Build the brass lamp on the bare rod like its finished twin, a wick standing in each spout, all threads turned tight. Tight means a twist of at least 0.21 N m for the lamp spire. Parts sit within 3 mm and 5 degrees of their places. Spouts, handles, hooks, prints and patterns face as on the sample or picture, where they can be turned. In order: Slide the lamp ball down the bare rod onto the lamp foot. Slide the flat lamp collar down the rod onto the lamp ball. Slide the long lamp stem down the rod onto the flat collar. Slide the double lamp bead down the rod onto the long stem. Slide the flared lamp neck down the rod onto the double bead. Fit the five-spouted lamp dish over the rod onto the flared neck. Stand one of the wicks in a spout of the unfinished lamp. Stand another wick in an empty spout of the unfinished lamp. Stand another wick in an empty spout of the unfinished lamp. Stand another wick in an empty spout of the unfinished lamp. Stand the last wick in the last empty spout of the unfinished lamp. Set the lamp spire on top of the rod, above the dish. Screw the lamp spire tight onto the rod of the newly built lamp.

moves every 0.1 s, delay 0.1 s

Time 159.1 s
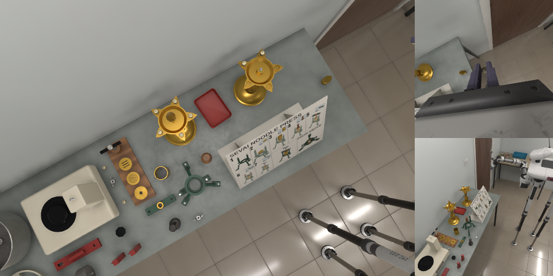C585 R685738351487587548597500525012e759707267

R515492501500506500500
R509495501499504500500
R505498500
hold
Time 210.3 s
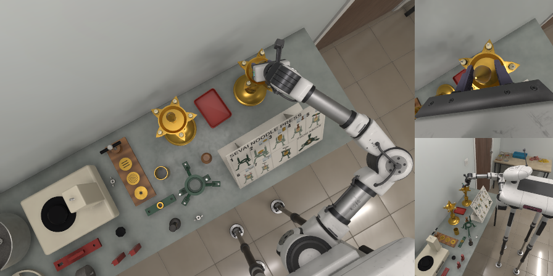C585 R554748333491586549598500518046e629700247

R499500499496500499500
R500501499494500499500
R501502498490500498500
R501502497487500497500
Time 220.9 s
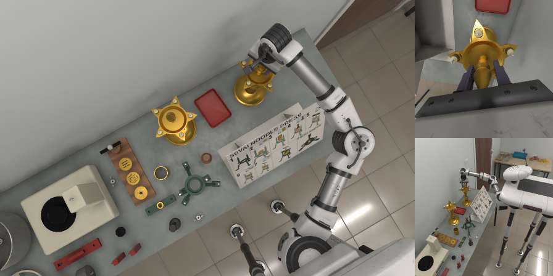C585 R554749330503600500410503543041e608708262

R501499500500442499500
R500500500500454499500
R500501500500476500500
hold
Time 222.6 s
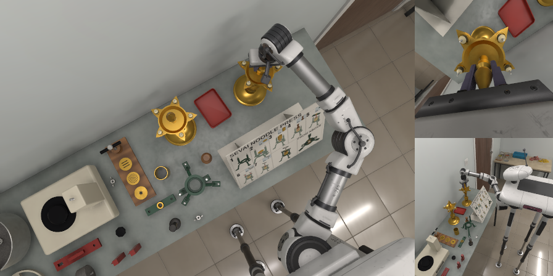C585 R554748330503600500401503513031e608708262

R499501500500558500500
R499501500500558500500
R499501501500558500500
R498501501501558500500
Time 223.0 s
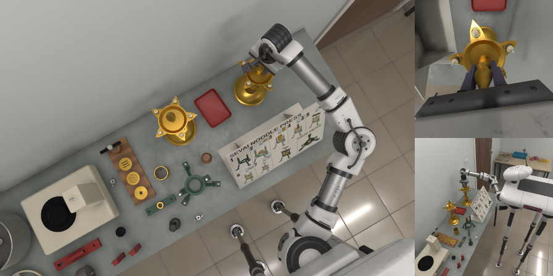C585 R555748330504600499443503582031e608706262

R498501501501558500500
R497501501501559501500
R497501502501559501500e499498500
R497501502501558500500
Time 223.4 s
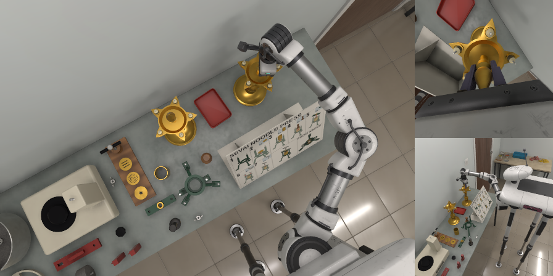C585 R555748329504600499523500597031e608704261

R497501503501558500500
R498501503501558500500
R498501502501558499500
R498501502501558499500
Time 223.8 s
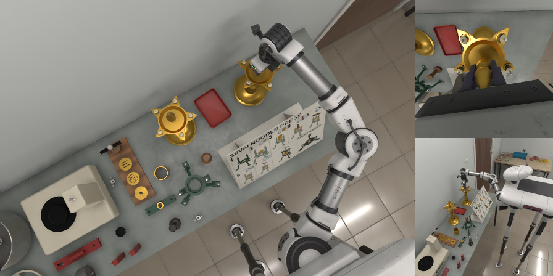C585 R554748329503600499582498558031e608703261

R498501503501558499500
R499501503501558499500
R499501503501559499500
R499501502501559499500
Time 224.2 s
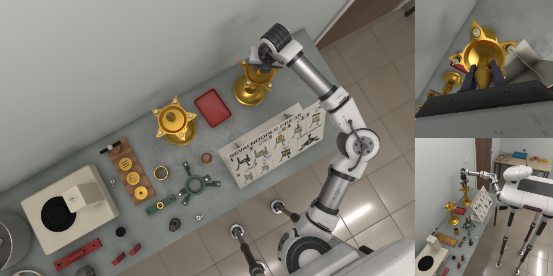C585 R554748329503600499598497478031e608700260

R499501502500558500500
R499501503500558500500
R499501503500558500500
R499501503500558500500
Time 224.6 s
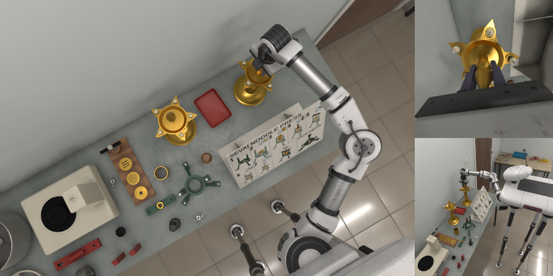C585 R554749329503600499540498408031e607695259

R499501502501558500500
R499501502501559500500
R499501502500546500500
R499501502501524500500
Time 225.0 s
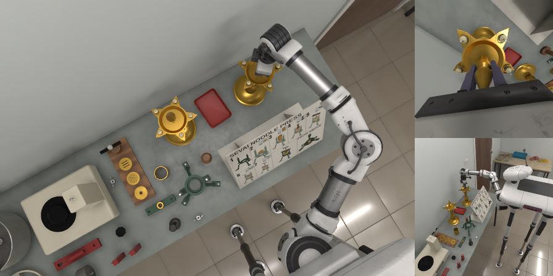C585 R554749330503600499464500407031e605692258

Re501502501
hold
hold
hold
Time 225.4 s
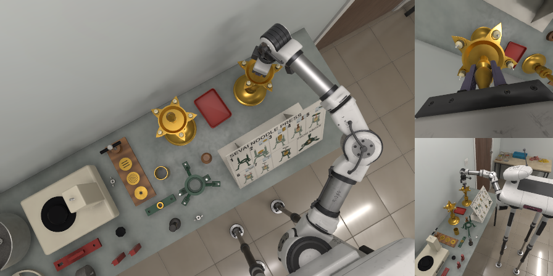C585 R554749330503600499458501409031e606692258

R500500500500500500500
hold
hold
hold
R499500500500500500510
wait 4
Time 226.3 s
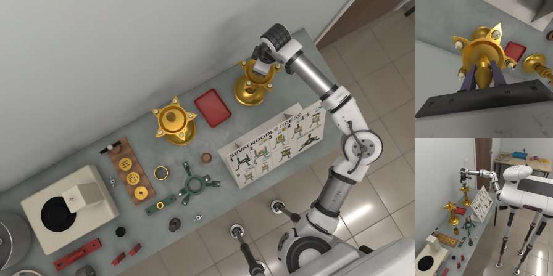C585 R554749330503600499458501409031e606692258

hold
R501500501500491500500
R500501501500471500500
R500501501500454500500
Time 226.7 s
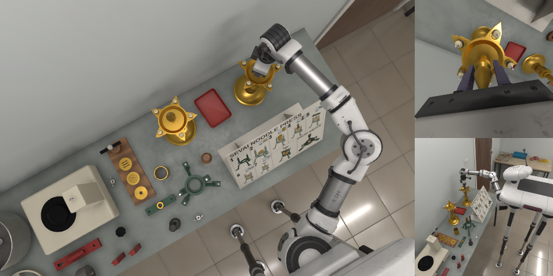C585 R554749330503600499467500406041e606693258

R500501500500447499500
R501500500500446499500
R500500500500446500500
R501500500500446500500
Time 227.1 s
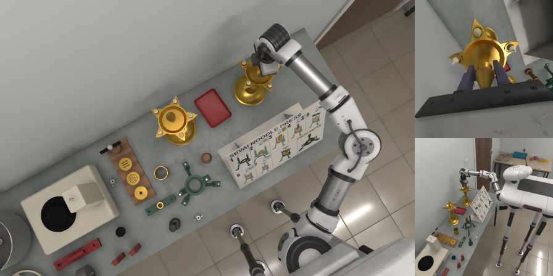C585 R554749330504600499540498408041e607696259

R500500500499446500500
R500500500499446500500
R500500500500446500500
R501500500500446500500
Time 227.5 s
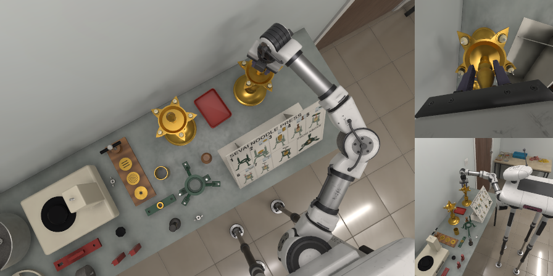C585 R554749330503600499593496462041e607699260

R501500500500446499500
R500500500500446499500
R499500500500446500500
R500500500499446500500
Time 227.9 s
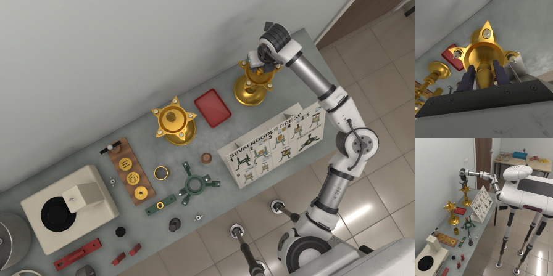C585 R554749330504600500592496538041e608702261

R501500500499446500500
R500500500500446500500
R500500500500446500500
R500500500500446500500
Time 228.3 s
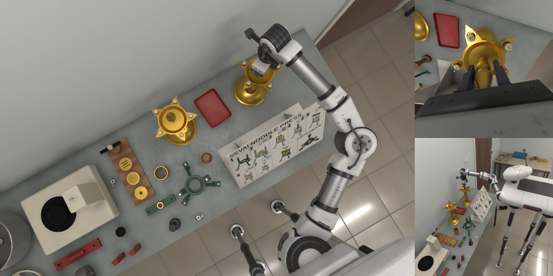C585 R554749330504600500539499592041e608704261

R500500500500446500500
R500500500500446499500
R500500499499446499500
R500500499499446500500
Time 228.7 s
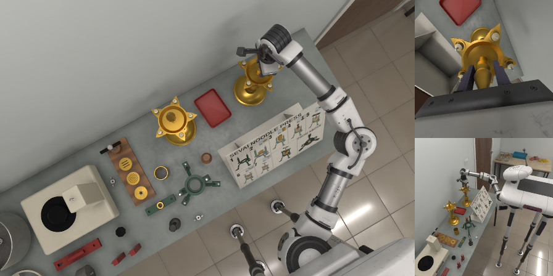C585 R554749330504600500464501593041e608706262

R500500500499446500500
R501500500500446500500
R500500500500446500500
R500500500500446500500
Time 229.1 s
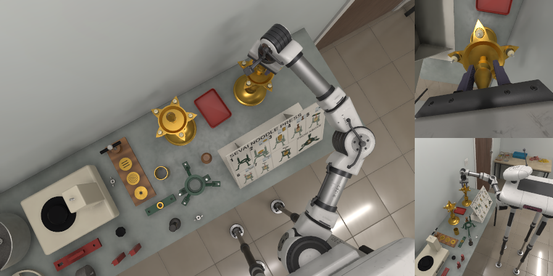C585 R554749330503600500409503541041e609708262

R500500500500445499500
R500501500500454499500
R500500500500474500500
R500500500500491500500
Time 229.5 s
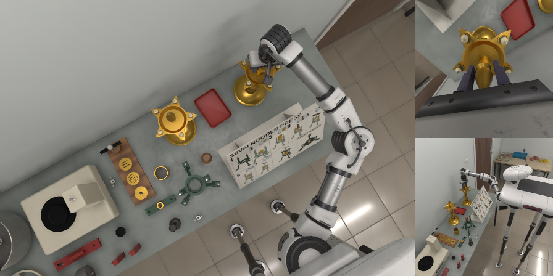C585 R554749330503600500404503474041e609709262

hold
R500500500500500500484
hold
hold
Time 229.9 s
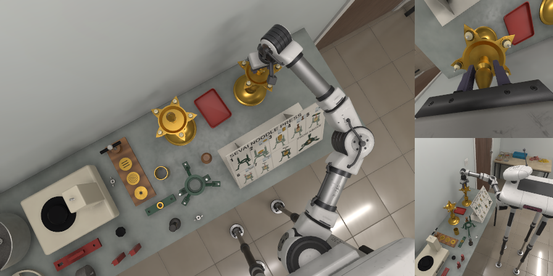C585 R554749330503600500405503470041e609709262

hold
hold
hold
R500500500500509500492
R500500500500530500500
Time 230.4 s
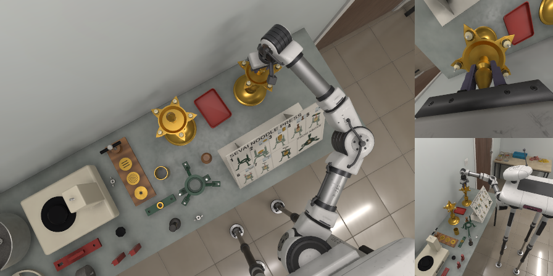C585 R554749330503600500404503471030e609709262

R500500500500549500500
R500500500500557500500
R500500500500558500500
R499500500500558500500
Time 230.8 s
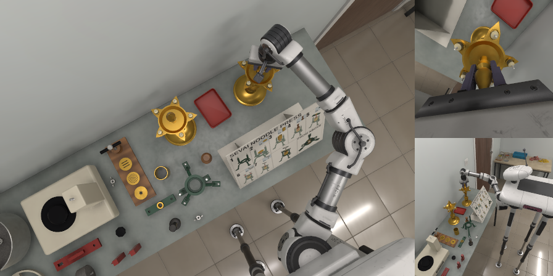C585 R554749330504600500408504538030e609707262

R499500500501558500500
R499500500501558500500
R499500501501558500500e499498500
R499500501501559501500
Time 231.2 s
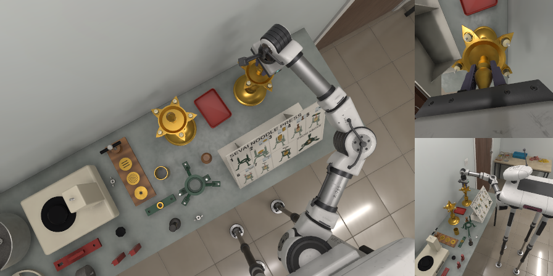C585 R554749330504600499466502594030e608706262

R499500501501559501500
R498500501501558500500
R498500501501558500500
R499500501501558499500
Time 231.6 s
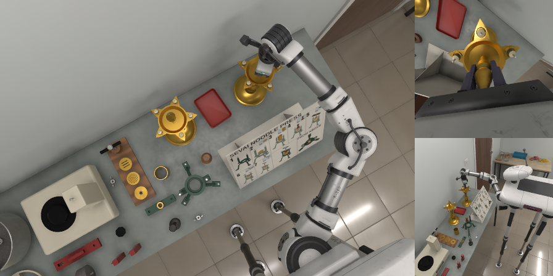C585 R554749329503600499547500588030e608704261

R499500501501558499500
R499500502501558499500
R499500502501558499500
R499501502501559499500
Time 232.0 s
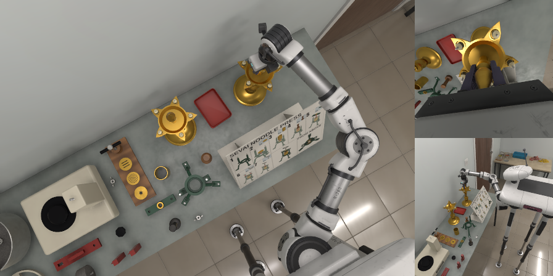C585 R554749329503600499597497525030e608701260

R499501502501559499500
R499501502501558499500
R499501501500558500500
R499501501500558500500
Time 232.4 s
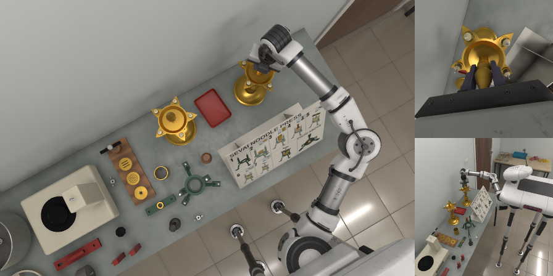C585 R554749329503600500583497445030e608698259

R499501501500558500500
R499501501500558500500
R499501501501558500500
R499501501501558500500
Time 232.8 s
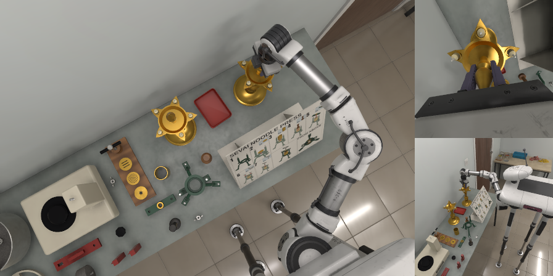C585 R554749329503600499515499401030e607694258

R499501501501550500500e498495499
R499501501501529500500
hold
hold
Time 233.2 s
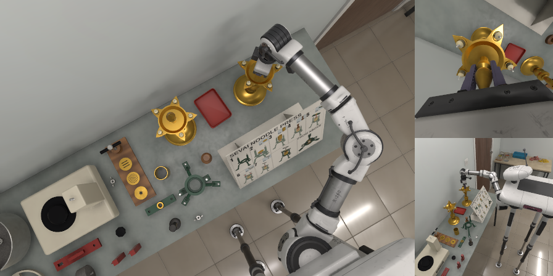C585 R554749330503600499459500409030e606693258

R500500500500500500500
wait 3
R499500500500499500511
hold
R499500500500500500500
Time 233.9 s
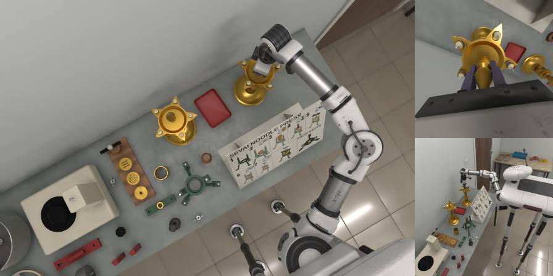C585 R554749330503600499459500409030e606693258

hold
hold
hold
hold
R501500500500485500500
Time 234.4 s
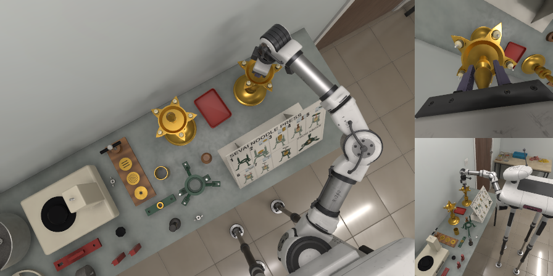C585 R554749330503600499459500409041e606693258

R500501500500463500500
R500501500500447499500
R500500500500442499500
R500500500500442500500
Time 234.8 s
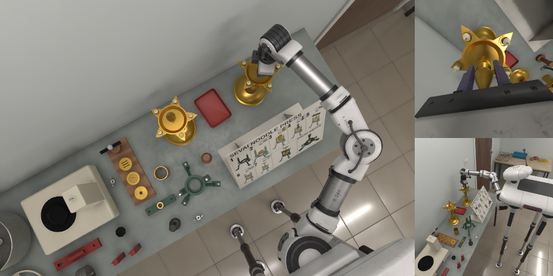C585 R554749330504600499513499401041e607695259

R500500500500442500500
R500500500499442500500
R500500501499442500500
R500500500500442500500
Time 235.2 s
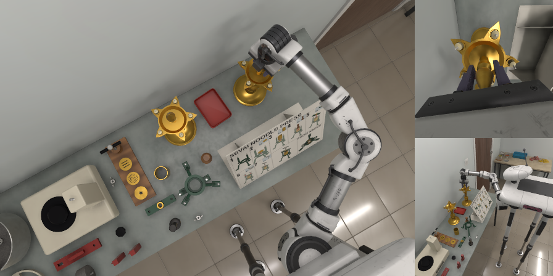C585 R554749330504600499582497443041e607699260

R500500500500442500500
R501500500500442499500
R500500500500441499500
R500500500500441500500
